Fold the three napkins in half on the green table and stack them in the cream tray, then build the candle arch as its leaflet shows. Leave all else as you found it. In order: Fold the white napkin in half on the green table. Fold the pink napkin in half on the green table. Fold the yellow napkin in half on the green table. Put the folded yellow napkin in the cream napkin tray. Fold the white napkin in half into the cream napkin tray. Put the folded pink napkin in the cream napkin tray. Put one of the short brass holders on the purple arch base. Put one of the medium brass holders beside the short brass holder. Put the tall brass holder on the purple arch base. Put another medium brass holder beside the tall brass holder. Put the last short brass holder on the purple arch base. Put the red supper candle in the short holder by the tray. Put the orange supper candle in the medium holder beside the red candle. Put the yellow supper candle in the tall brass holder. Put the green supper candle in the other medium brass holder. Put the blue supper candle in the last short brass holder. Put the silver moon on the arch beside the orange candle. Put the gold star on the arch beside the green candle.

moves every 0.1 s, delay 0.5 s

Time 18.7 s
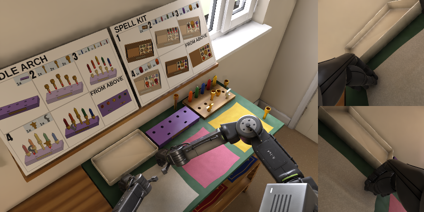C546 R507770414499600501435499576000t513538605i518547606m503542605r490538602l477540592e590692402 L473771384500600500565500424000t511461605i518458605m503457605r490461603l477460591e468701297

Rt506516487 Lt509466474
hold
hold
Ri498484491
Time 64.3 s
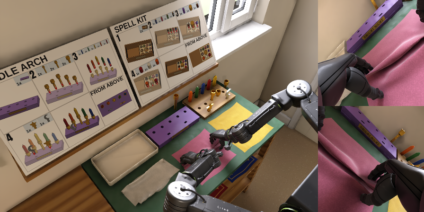C546 R576771442500600500435500576040t513515605i518565606m504571605r489569602l477572591e654692451 L542770413500600500565500424043t513485607i517428608m503431605r489425603l478426592e520696336

Rt500502500 L501501499t499506502i500502500r500514499l500513500
R500502500 L501502499r500510499l500509500
Lt500504501l500505500
Lm500501501
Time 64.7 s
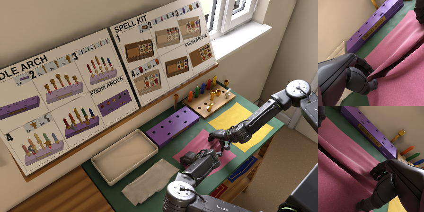C546 R576771442500600500435500576070t513497604i517581605m504578605r489580602l477580590e654692451 L542771413500600500565500424012t514468602i517441605m503446604r489435603l477435592e520696336

Rt500503501i500498501m500501501r500498500l500499500 Lt500503500i500502500m500500501
R500503500t500508501i500496501m500498501r500493500l500496501 Lt499508501i500497501m500494501r500494502l500494501
Rt500513501i500493501m500497501 Lt499517502i500488501m500481502r500482502l499485502
Rt501519500i500491500m500495500 Lt500521501i500483500m500476501r500477501l499477500
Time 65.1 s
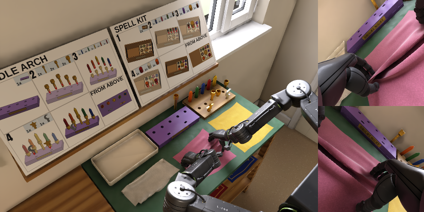C546 R576771442500600500435500576068t513498604i517579605m504579605r489580602l477579590e654692451 L542771413500600500565500424016t513474603i517441605m503450604r489449602l477448592e520696336

Rt501524499i500489500m500493500 Lt500521500i501482500m500480500l499481497
R500503500t501519499i500492500m500494500l499502499 Lt500519499i500489499m500480499r500489498l501488497
Rt501513499i500495500m500496500r500497500l499500499 Lt500516498i500497500m500483499r500493499l502495498
R500503500t501508499i500495499m500496500r500494500l499497499 Lt501512498m501486499l501497499
